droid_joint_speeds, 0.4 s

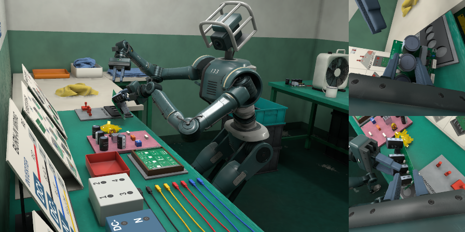R joints 73 42 -40 84 -83 92 -33, 549 -189 199, 21 64 -74, 95 -31 0, 27. L joints 56 13 -59 103 -147 49 -41, 525 -133 127, 57 -75 -33, -51 -1 -86, 34. Torso joints 263. Base. Camera 768 1534 528, -28 -92 -28, -96 28 5

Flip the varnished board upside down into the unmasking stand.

[0.00, 0.00, 0.00, 0.00, 0.00, 0.00, 0.00, 0.76, -0.13, 0.02, -0.12, -0.04, -0.44, -0.59, -0.31, 0.99, 0.000, 0.000, 0.000, 0.000]
